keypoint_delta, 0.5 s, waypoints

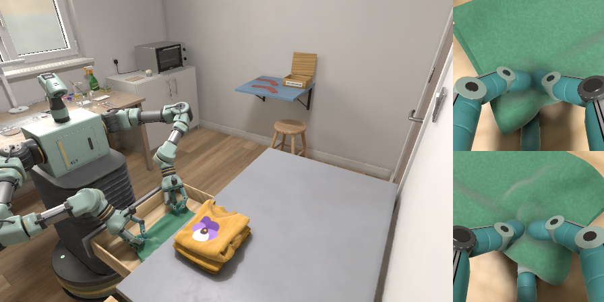R -335 777 700, 64 77 -6, -46 32 -83, 8, tips 0 -13 144, 9 3 142, -12 4 144. L -220 777 859, 27 77 -58, -63 -32 -71, 5, tips 0 12 145, 7 -1 142, -12 -4 145. Base. Camera 1483, -1 50 87, 100 2 0

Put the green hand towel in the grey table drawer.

R503505499492509506486510498t500519489i477489483m526487481 L501505497491506503502510517t500479487i477511482m528513479 B500500500
